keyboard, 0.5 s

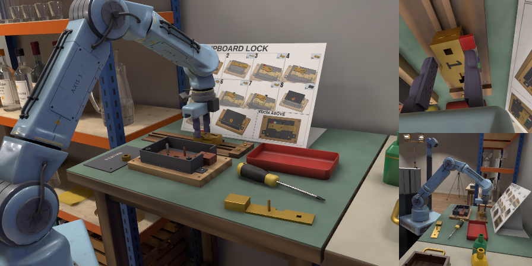R -5 330 1009, 1 100 0, 58 0 82, 35. Base. Camera 375, -2 32 95, 100 7 0

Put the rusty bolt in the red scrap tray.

> r35 s27 z6
